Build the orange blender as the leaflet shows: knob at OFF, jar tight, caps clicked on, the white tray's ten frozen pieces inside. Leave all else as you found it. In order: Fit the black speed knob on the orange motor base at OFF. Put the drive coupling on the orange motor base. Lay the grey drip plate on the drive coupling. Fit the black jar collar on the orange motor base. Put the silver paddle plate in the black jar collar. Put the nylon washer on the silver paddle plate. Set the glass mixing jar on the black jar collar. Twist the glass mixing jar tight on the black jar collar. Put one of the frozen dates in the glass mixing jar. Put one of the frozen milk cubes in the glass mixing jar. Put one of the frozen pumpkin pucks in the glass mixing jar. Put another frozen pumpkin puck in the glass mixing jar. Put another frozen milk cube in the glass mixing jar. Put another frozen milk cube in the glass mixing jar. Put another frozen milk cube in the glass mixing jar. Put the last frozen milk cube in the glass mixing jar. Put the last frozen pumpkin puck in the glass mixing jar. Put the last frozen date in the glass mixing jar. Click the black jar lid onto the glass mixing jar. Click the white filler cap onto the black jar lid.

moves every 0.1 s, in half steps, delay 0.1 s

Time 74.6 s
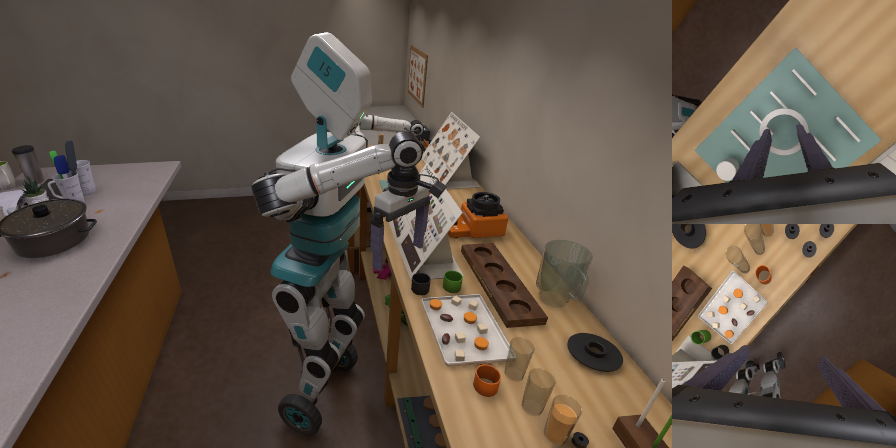C530 R529639454500600500422500438128e459597458 L578713714488599500554506584047e512635709

L556468417499504497500
L558466418
L558468418499502497500
L558468418499504497500
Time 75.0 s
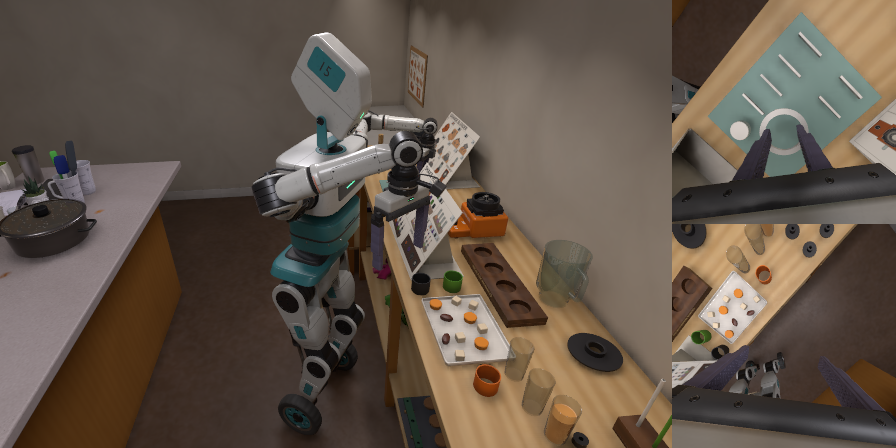C530 R530639455500600500422500438128e459597458 L592704694490599500557505582047e524636708

L557466420499504496500
L557466420499504496500
L557464420499504497500
L557464420499504497500
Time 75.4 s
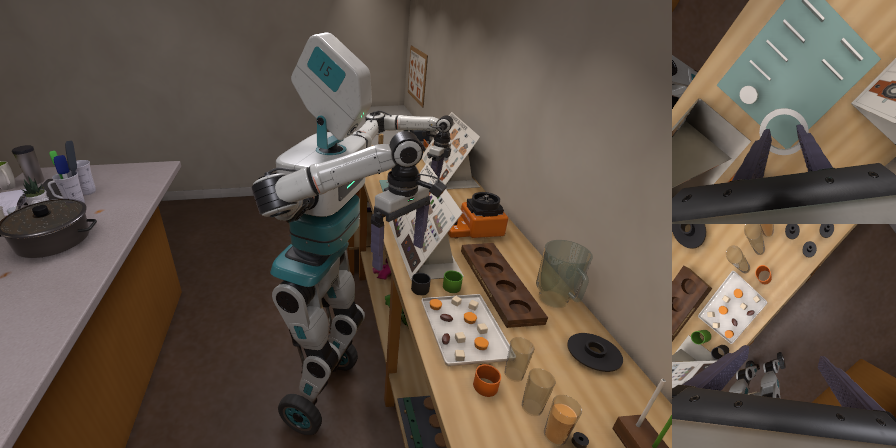C530 R530639455500600500422500438128e459597458 L605697676493600500559504580047e539636705

L557462420
L555460421499502496500
L555460421499504496500
L555458421499504496500
